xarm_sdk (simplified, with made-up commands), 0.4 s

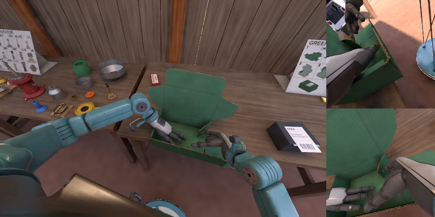R 428 -34 855, 8 88 -47, 86 -30 -42, 72, tips 15 -12 123, 14 105 124, 6 44 74. L 409 130 777, -9 9 -99, -17 98 10, 31, tips 56 -104 74, 26 -141 99, 5 -157 97. Base. Head 20 50. Camera 149 26 1333, 61 22 -76, 34 -94 0
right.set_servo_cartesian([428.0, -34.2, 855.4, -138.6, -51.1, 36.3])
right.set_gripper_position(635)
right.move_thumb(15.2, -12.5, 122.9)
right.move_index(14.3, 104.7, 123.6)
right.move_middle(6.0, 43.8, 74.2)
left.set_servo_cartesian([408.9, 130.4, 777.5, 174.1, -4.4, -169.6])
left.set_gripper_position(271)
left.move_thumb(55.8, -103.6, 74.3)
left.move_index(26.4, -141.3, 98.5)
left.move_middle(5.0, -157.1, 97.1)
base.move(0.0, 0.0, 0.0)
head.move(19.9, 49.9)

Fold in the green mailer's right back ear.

right.set_servo_cartesian([430.4, -14.4, 879.1, -139.1, -51.4, 36.8])
right.set_gripper_position(630)
right.move_thumb(15.6, -12.7, 123.2)
right.move_index(15.3, 104.1, 123.9)
right.move_middle(6.0, 43.8, 74.1)
left.set_servo_cartesian([407.2, 134.2, 769.0, 170.2, -5.2, -168.9])
left.set_gripper_position(135)
left.move_thumb(56.0, -103.7, 74.2)
left.move_index(26.7, -140.5, 99.0)
left.move_middle(-0.3, -139.2, 115.1)
base.move(0.0, 0.2, 0.0)
